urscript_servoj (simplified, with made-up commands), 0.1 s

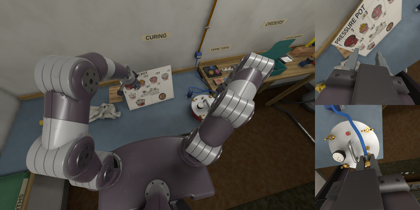R joints 47 40 26 75 0 39 -50, 371 -527 197, 0 1 -100, 3 -100 -1, 19. L joints -20 10 35 94 1 15 -33, 505 27 322, 43 -16 -89, -73 -64 -24, 53. Torso joints 831. Base. Camera 8 -16 890, 49 -10 -87, -20 -98 0
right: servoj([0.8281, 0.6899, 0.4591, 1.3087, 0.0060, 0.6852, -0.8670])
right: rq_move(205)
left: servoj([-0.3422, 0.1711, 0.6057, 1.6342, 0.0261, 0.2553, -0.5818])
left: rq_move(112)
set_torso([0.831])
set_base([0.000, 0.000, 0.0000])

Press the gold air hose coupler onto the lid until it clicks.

right: servoj([0.8292, 0.7017, 0.4682, 1.3064, 0.0018, 0.6613, -0.8650])
right: rq_move(255)
left: servoj([-0.3424, 0.1695, 0.6063, 1.6360, 0.0246, 0.2542, -0.5803])
set_base([0.000, 0.000, -0.0003])
